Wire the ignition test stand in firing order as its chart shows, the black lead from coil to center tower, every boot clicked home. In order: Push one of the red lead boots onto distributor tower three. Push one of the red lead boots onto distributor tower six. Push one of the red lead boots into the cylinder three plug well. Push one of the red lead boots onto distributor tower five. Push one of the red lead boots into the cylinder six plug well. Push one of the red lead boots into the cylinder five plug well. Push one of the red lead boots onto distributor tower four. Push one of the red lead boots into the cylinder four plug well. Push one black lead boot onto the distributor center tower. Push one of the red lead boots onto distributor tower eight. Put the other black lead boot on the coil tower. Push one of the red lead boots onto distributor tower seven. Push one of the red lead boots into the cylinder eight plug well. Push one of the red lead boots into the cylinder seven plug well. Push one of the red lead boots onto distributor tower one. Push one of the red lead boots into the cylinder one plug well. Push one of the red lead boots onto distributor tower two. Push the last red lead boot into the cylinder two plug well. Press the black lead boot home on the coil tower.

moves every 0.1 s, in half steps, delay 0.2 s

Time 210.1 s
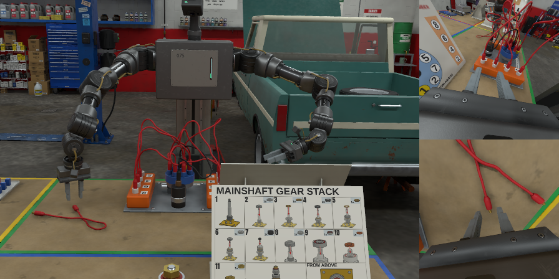C516 R377665624493599510415500447034e389566672 L558632652407532481480500598034e628571723

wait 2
R500514500503500501500e528526499
R500526500504500502500e551548499
R503536501
R502536499
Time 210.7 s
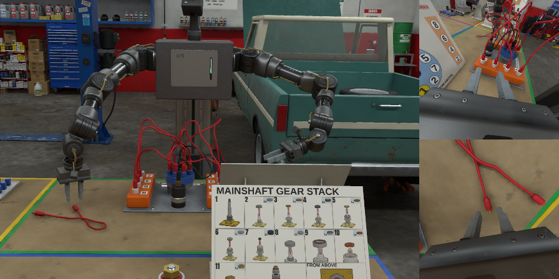C516 R377668624493599512415500447034e394571672 L558632652407532481480500598034e628571724

R500532500
R499522498
R497512499
hold
